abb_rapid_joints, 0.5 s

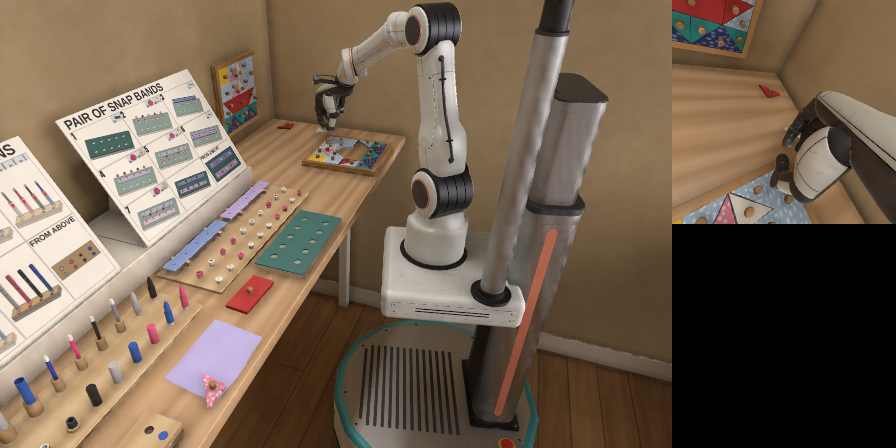R joints 59 11 106 1 27 -10, 418 -525 53, 10 2 -99, 48 -87 3, 4, tips 24 48 155, 25 86 157, 9 61 105, -14 57 94, -30 56 85. Torso joints 390. Base. Camera 192 991 640, 10 -84 -54, -99 -12 0
MoveAbsJ [59.5,11.2,106.1,1.3,27.4,-10.0], vmax, fine, tool0;
g_MoveTo 4.2;
Set_thumb [24.3,48.3,154.7];
Set_index [25.0,86.4,157.0];
Set_middle [9.3,61.2,105.1];
Set_ring [-14.3,57.1,94.0];
Set_little [-30.1,55.7,84.6];
Set_torso [390.3];
Set_base [0.0,0.0,0.0];

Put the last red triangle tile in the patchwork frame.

MoveAbsJ [52.2,26.6,86.0,-32.5,34.1,43.3], vmax, fine, tool0;
Set_thumb [24.2,48.4,154.7];
Set_index [24.8,86.0,156.9];
Set_middle [9.2,61.4,105.4];
Set_ring [-14.6,57.3,94.0];
Set_little [-29.7,55.8,84.7];
